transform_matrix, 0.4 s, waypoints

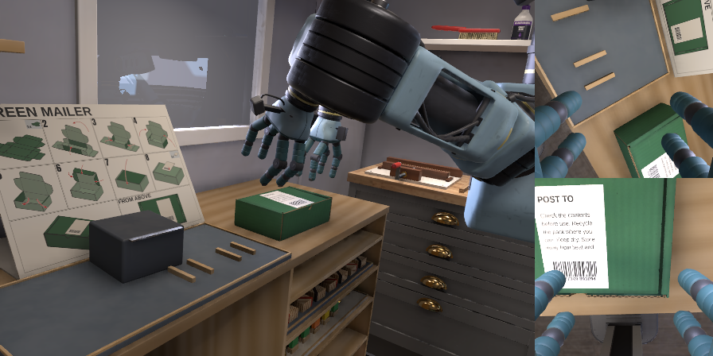R 490 -71 1019, 10 5 -99, -4 -100 -5, 83, tips 19 -51 132, 19 48 132, -19 49 132, -19 -48 132. L 443 223 1078, 48 -2 -88, 82 -34 45, 65, tips 19 42 132, 19 -39 132, -19 -39 132, -19 39 132. Base. Camera 6 844 1226, 55 -80 -22, -81 -58 8
right matrix: 0.994 -0.044 0.102 0.490 -0.049 -0.998 0.048 -0.071 0.100 -0.053 -0.994 1.019; gripper: 0.083; thumb: 0.019 -0.051 0.132; index: 0.019 0.048 0.132; middle: -0.019 0.049 0.132; ring: -0.019 -0.048 0.132
left matrix: 0.311 0.823 0.475 0.443 0.940 -0.342 -0.022 0.223 0.144 0.453 -0.880 1.078; gripper: 0.065; thumb: 0.019 0.042 0.132; index: 0.019 -0.039 0.132; middle: -0.019 -0.039 0.132; ring: -0.019 0.039 0.132
base: 0.000 0.000 0.000

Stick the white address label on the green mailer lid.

right matrix: 0.964 -0.042 0.261 0.459 -0.081 -0.987 0.142 -0.191 0.252 -0.158 -0.955 1.068; gripper: 0.100; thumb: 0.019 -0.058 0.131; index: 0.019 0.058 0.131; middle: -0.019 0.058 0.131; ring: -0.019 -0.058 0.131
left matrix: 0.309 0.825 0.473 0.443 0.939 -0.343 -0.016 0.223 0.149 0.450 -0.881 1.080; gripper: 0.100; thumb: 0.019 0.058 0.131; index: 0.019 -0.058 0.131; middle: -0.019 -0.058 0.131; ring: -0.019 0.058 0.131
